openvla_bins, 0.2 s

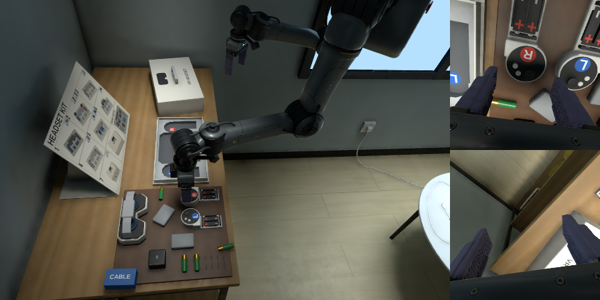R 43 -356 1263, -8 68 73, -55 58 -60, 94. L -127 126 969, -8 68 73, 11 74 -67, 71. Base. Camera 882, 8 -68 -73

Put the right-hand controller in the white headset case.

128 128 128 128 128 128 255 128 130 130 128 128 128 193 128 128 128
